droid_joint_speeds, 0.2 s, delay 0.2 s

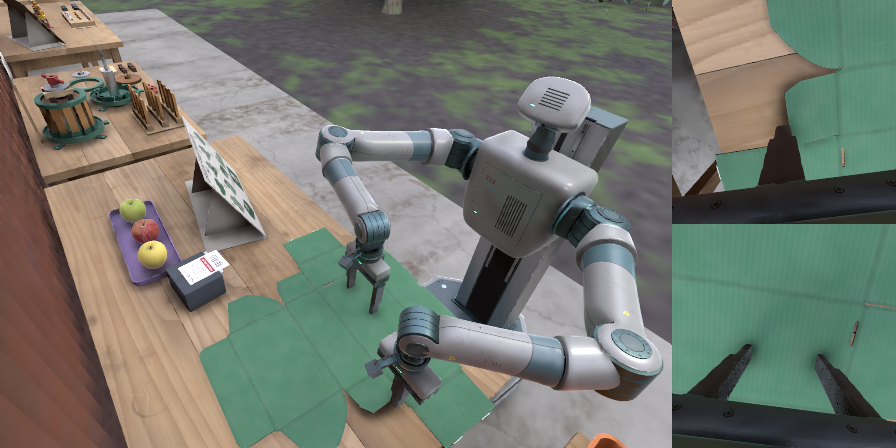R joints 99 22 -98 101 -83 84 -103, 581 -52 15, 0 0 -100, 0 -100 0, 95. L joints 96 33 -94 81 95 -91 47, 698 229 34, 0 2 -100, 0 -100 -2, 0. Torso joints 511. Base. Camera 1055 444 868, -45 -61 -66, -83 56 5

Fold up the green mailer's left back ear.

[0.00, -0.01, 0.00, 0.00, 0.00, 0.00, 0.00, 0.26, -0.02, 0.15, 0.03, 0.01, -0.03, -0.03, -0.14, 1.00, -0.001, 0.000, 0.000, 0.00]
